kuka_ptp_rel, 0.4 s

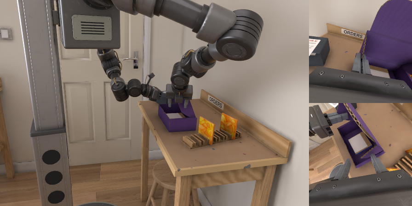R joints 70 34 -115 117 -19 -35 -98, 426 -66 937, 29 54 -79, 89 -46 1, 60. L joints 26 25 -102 98 79 -35 -154, 490 129 916, 96 -13 -26, -13 -99 2, 2. Torso joints 893. Base. Camera -64 -917 1260, 38 87 -31, 92 -39 4

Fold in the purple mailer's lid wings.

R: PTP_REL {A1 0.48, A2 0.55, A3 -2.20, A4 -4.33, A5 0.41, A6 12.81, A7 -12.57}
R: GRIP(60.1)
L: PTP_REL {A1 -8.48, A2 -4.29, A3 6.77, A4 -15.76, A5 0.23, A6 20.61, A7 7.11}
L: GRIP(3.1)
